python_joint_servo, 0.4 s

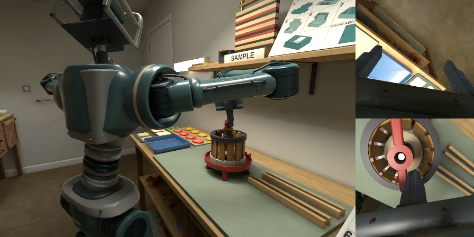R joints 105 62 -98 114 -93 88 33, 453 -286 266, 21 -6 -98, 30 -95 12, 0. L joints 148 84 -120 125 -68 110 -137, 302 358 354, 0 0 -100, 0 100 0, 110. Torso joints 489. Base. Camera -351 -561 461, 80 56 -20, 57 -82 -2
right.servo_j([1.830, 1.084, -1.703, 1.984, -1.623, 1.531, 0.575])
right.gripper.move(0.000)
left.servo_j([2.590, 1.466, -2.087, 2.174, -1.194, 1.919, -2.392])
left.gripper.move(0.110)
torso.move(0.489)
base.move(0.000, 0.000, 0.000)

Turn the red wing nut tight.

right.servo_j([1.816, 0.857, -1.711, 1.857, -1.605, 1.512, 0.397])
right.gripper.move(0.001)
left.servo_j([2.591, 1.464, -2.087, 2.174, -1.193, 1.919, -2.390])
